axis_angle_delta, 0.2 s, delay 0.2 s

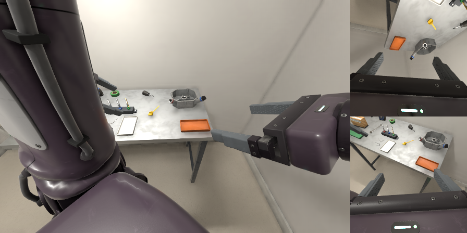R 320 72 334, 22 78 -59, 97 -24 5, 110. L 221 428 270, 65 -10 -75, 38 90 21, 110. Camera 114 56 501, 54 49 -69, 67 -74 0

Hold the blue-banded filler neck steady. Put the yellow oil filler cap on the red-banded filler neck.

right position: 0.0 0.1 -3.9; rotation: 0.46 -0.88 0.11 0.1
left position: 0.0 0.1 -3.9; rotation: 0.48 -0.77 0.42 0.1
